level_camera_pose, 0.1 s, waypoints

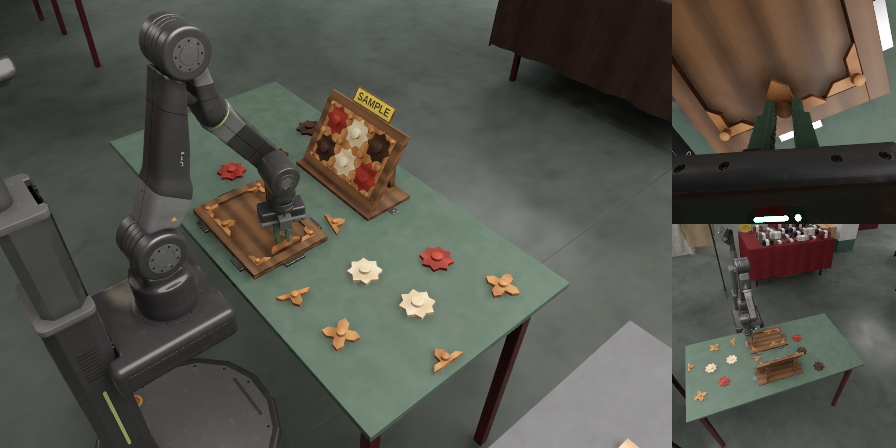R -138 1010 1059, -4 99 11, 95 0 32, 15. Base. Camera 1061, 0 67 74, 100 0 0
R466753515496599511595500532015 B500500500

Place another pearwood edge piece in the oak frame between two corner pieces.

R465755515496599511595500532000
